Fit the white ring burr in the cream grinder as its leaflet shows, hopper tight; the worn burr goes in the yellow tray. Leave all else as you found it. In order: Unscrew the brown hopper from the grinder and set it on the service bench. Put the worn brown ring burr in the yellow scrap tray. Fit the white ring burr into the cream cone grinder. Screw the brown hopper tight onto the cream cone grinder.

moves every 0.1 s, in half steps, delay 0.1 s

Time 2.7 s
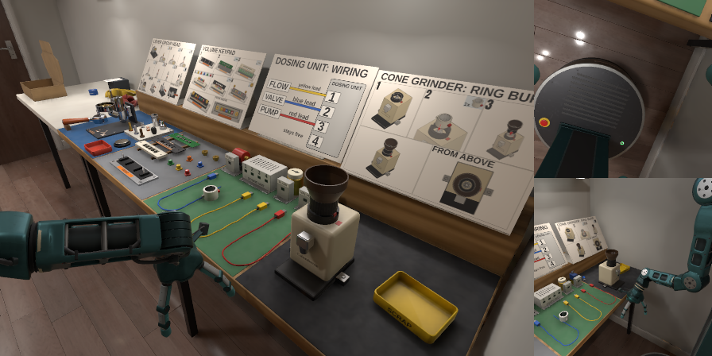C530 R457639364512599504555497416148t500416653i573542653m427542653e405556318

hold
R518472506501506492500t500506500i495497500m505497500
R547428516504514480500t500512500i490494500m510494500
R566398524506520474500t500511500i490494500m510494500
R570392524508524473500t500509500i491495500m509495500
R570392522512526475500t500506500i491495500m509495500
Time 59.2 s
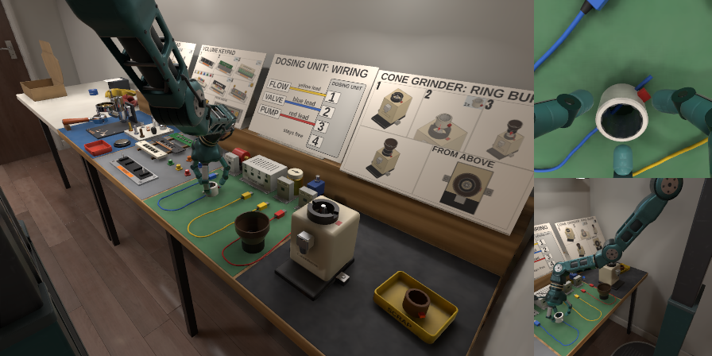C530 R451628466500600500586500449057t500463652i531518652m468519652e455542399

Ri502501501
Rt500497501i504502501
Rt500502501i498499501m502499501
Rt500508500i492496500m508496500
Rt500513500i489494500m510494500
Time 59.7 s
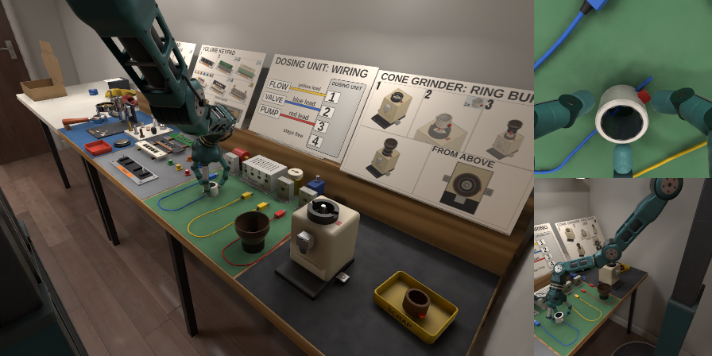C530 R451628466500600500586500449054t500465653i530517653m469518653e455541399

Rt500503499i497498499m503498499
Rt500507497i492495496m509495496
Rt500513494i485491492m517490492
Rt500517494i481489491m520488491
Rt500516494
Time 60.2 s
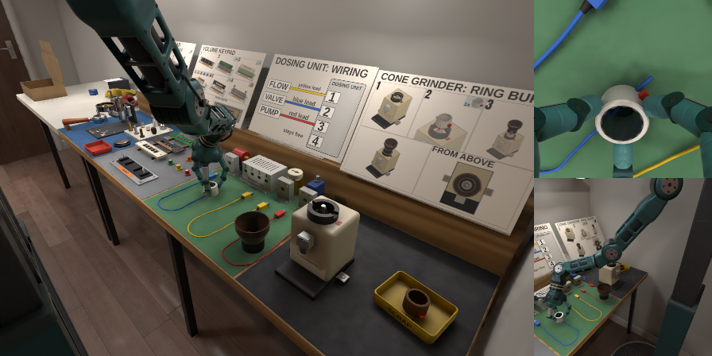C530 R451629466500600500586500449040t500471652i524514651m475514652e455541399

R500494500
R505466496500502500500
R513438487500508500500i483490492
R534426465500520500500
R551426443500532500500
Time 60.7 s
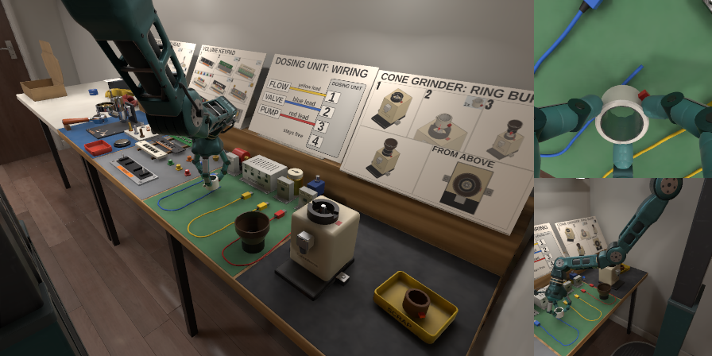C530 R453620464500600500584500446039t500472652i523513651m475514652e454545394

R559428434500538500500
R562428434497540501500
R562430434497542501500
R561430435498540499500
R563430436498540499500
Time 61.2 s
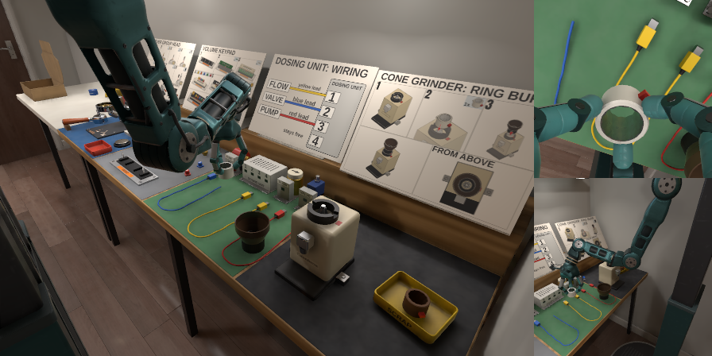C530 R469601447500600501560501420039t500472652i523513651m475514652e454553374

R565432433497540501500
R567440430497540501500
R572448426498542499500
R575460423498542499500
R576470421497540501500
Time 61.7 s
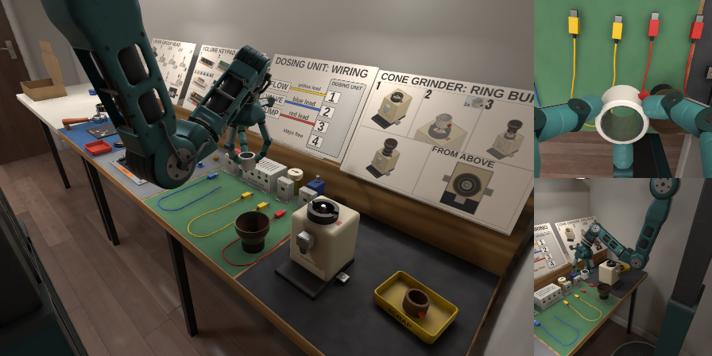C530 R487584428500600501526501404039t500472652i523513651m475514652e455555364

R578482420497540501500
R580492419498538499500m519488491
R581498417498538499500
R582500415498538499500m519488491
R581502417498538499500i483490493m519488491
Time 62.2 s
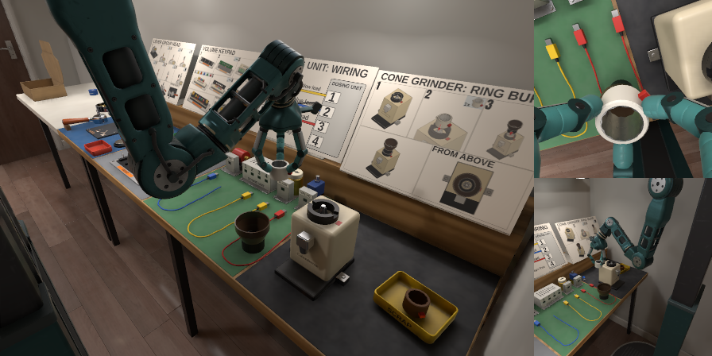C530 R507581407499600501491501400039t500472652i523513651m475514652e456555359

R581502417498538499500m519488491
R581500417498538499500m519487491
R575502423498534499500m519487491
R548516451498522499500m519487491
R520528482m519487491
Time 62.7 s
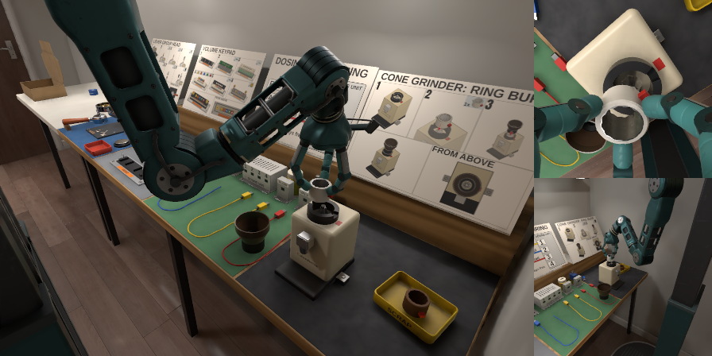C530 R527582386500600501459501409039t500472652i523514652m475514652e463554356

R501520498m519487491
R499506502498500499500m518487491
Rm518487491
Rm518487491
Rm518487491
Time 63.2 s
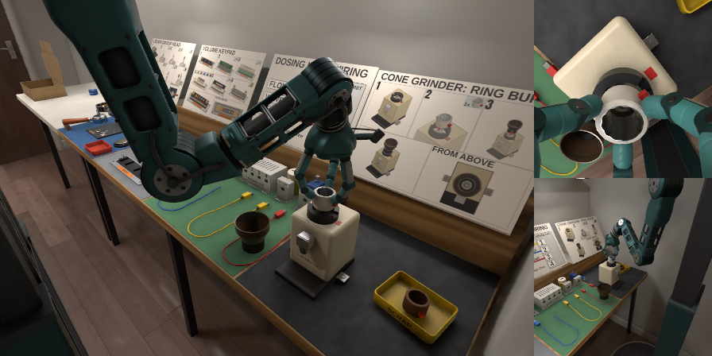C530 R528585385500600500458500409039t500472652i523514652m475514652e462555355

R500502500m518487491
R500504500m518487491
R498506499m518487491
R498510499m518487491
R500514500m518487491
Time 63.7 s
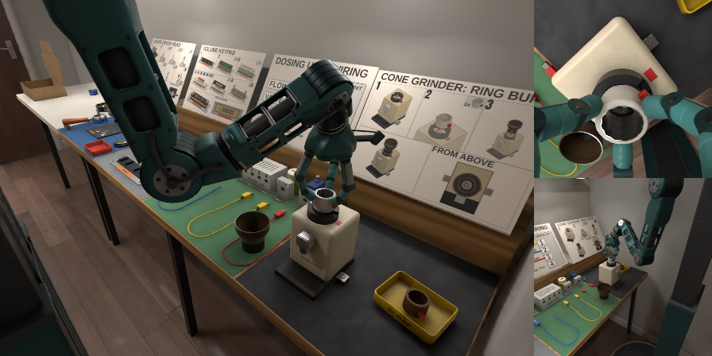C530 R528586385500600500458500409039t500472652i523514652m475514652e462555355

R500514500m518487491
R500512500m518487491
R500512500m518487491
R500514500m518487491
R500512500m518487491
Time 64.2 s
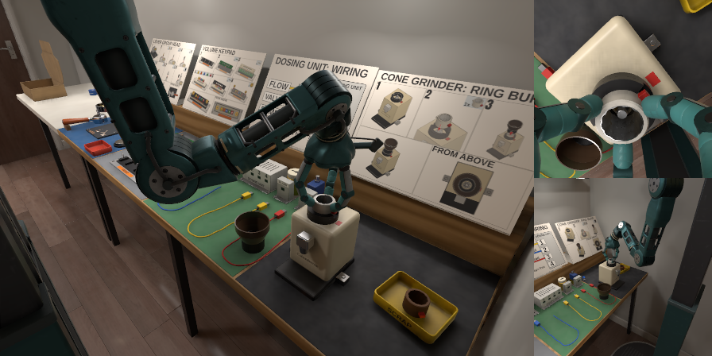C530 R528590385500600500458500409039t500472652i523514652m475514652e461555355

R500508500m518486491
Rm518486491
Rm518486491
Rm518486491
Rt500512496i487493495m514489494
Rt500504499i495497499m505496499
R500500500500498500500t500499500i501500500m499500500
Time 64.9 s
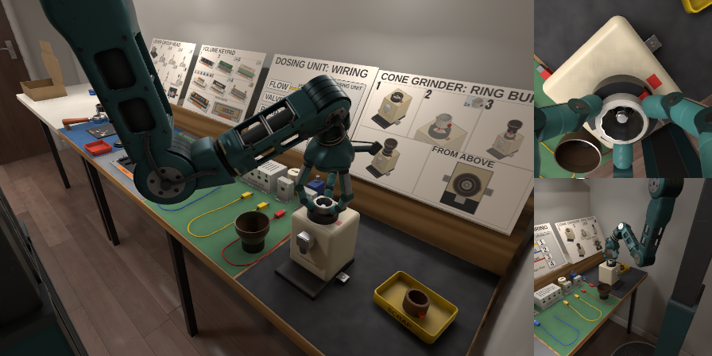C530 R528591385500600500458500409040t500471652i524514652m475514652e460555355

Rt500499500
R502502501500498500500t500498500i501501500m499501500
Rt500498500i502501500m498501500
R500502500500498500500t500494500i506504500m495503500
Rt500489500i513508500m488507500
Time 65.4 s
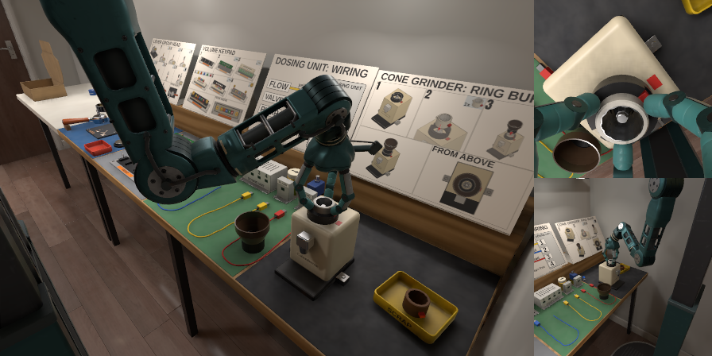C530 R528591385500600500459500409045t500468652i526515652m473516652e460555355

R500500500500498500500t500485500i520512500m482511500
R500496500t500483500i524514499m476514499
R502488501498498499500i512507500m488507500
R501470503497490493500i503502500m496502500
R497454508493478486500m502499501
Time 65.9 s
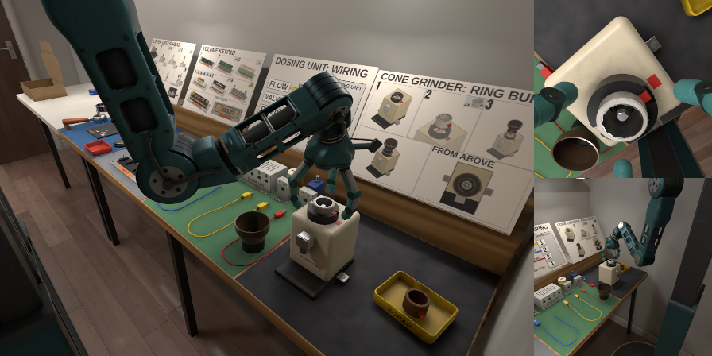C530 R528590385501600499462500408094t500448652i549528652m451529652e461555355

R496460517485458473500
R494476523478442461500m502499500
R492486526474432456500
R490488525473430458500
R492488526475430459500
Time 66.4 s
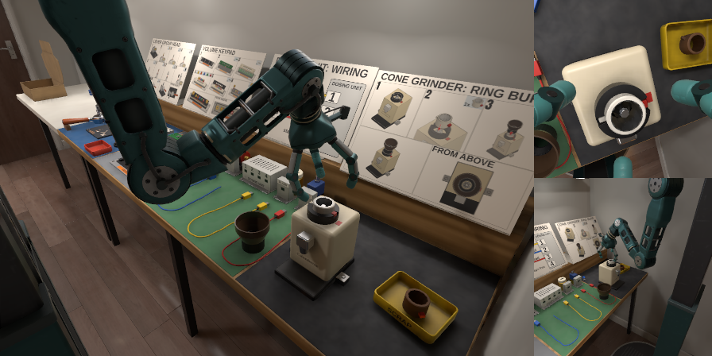C530 R528581390534593490507487401091t500447652i547527652m453527652e456556356

R495488525475430459500
R495488525472430459500
R495486525471430461500
R495486525471430461500
R496486527471428461500
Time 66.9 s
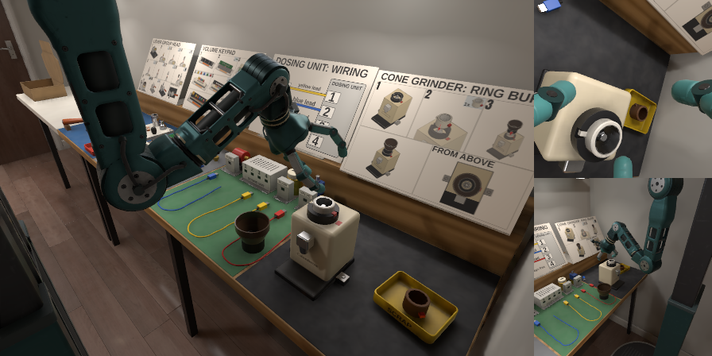C530 R527577397569572504553453430091t500447652i547527652m454527652e447556352

R496486527470428463500
R496486527472434466500
R498492518483460479500
R500496507493486493500
R500500500498498499500
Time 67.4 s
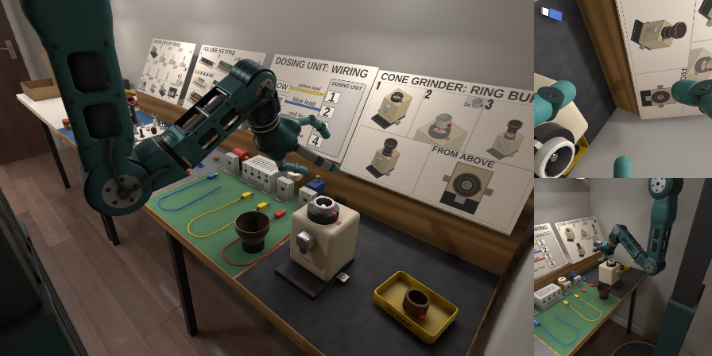C530 R527574403579555529561426474091t500447652i547527652m454527652e442556349

R500500500
hold
B499500500
B492500500
B480500500
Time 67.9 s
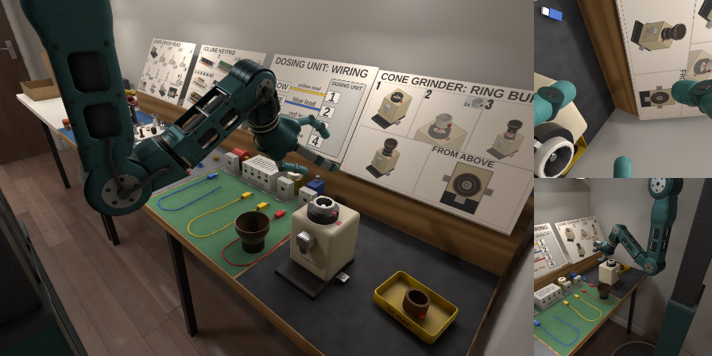C530 R526574403579555529562425474091t500447652i547527652m454527652e442556349

B466500500
B454500500
B444500499
B440500499
B440500499
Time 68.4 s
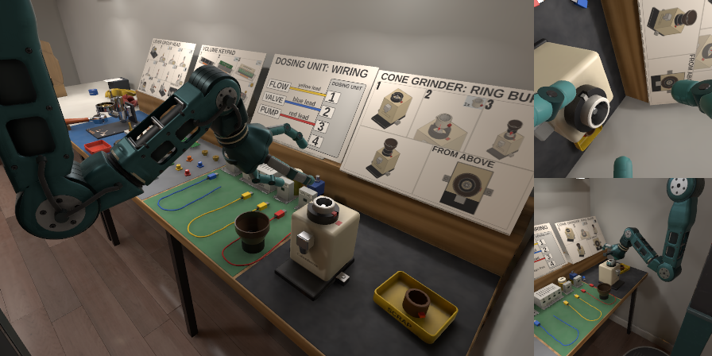C530 R510574388579555528562425474091t500447652i547527652m454527652e428556336

B443500500
B450500500
B461500500
B474500500
B488500500
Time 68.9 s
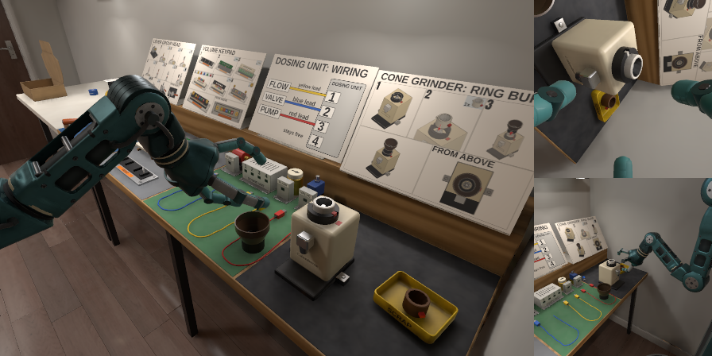C530 R490573370579555529561425474091t500447652i547527652m454527652e407556317

hold
hold
hold
hold
hold
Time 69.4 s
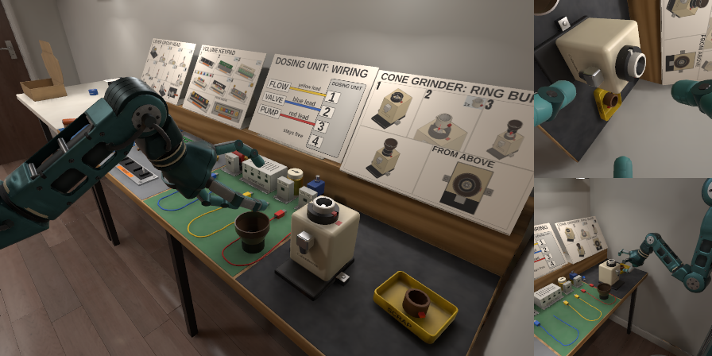C530 R490574370578555528562426474091t500447652i547527652m454527652e404556315

hold
hold
hold
R502524518483472496500t500498500i501501500m498501500
R499548533468442490500t500492500i506504500m493504500
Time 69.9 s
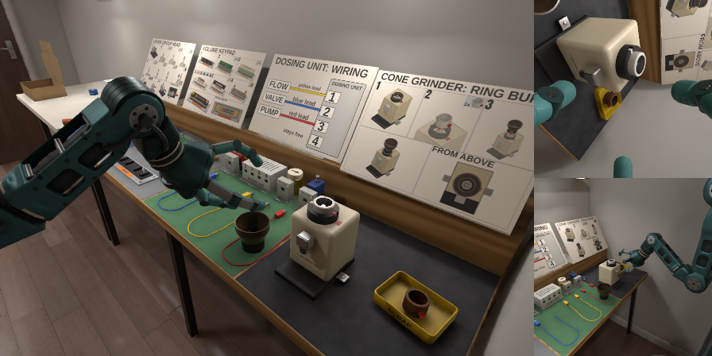C530 R489574370578555529562425476091t500446652i547527652m453527652e404556315

R497556539465430488500t500491500i507504500m492505500
R497556539465430491500
R498556542466428494500i503502500
R500556543468426498500
R501554544470426501500
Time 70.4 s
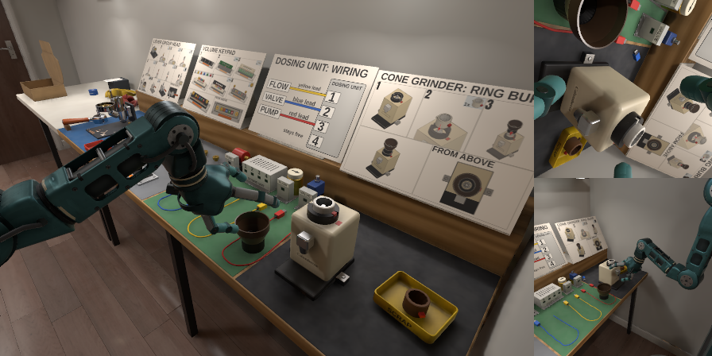C530 R488590381555563555549422540108t500437652i554531652m446531652e411556320

R502554543469426506500
R501552542469426510500
R500546539474432514500
R500528524483456510500
hold
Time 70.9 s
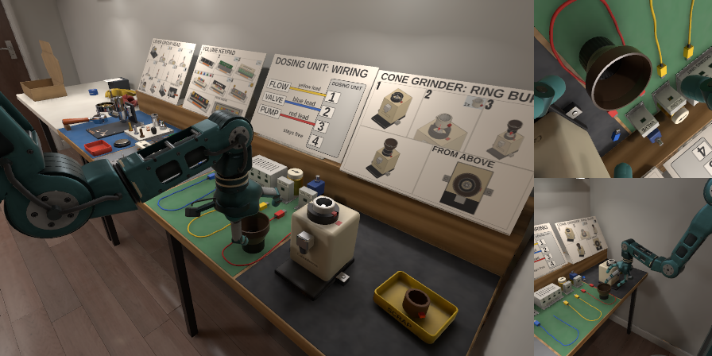C530 R487604392511580559514440579109t500437652i554531652m445532652e429552332

hold
hold
hold
R501524513
R504548527
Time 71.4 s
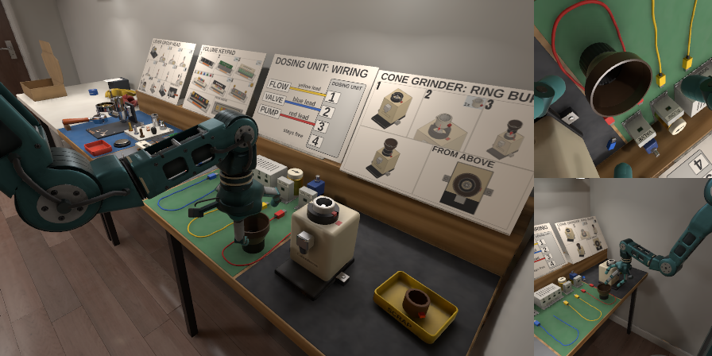C530 R487604392509581558512441580109t500437652i554531652m445532652e431551334

R503552531
R502542526
R503536521
R502532518
R504530519
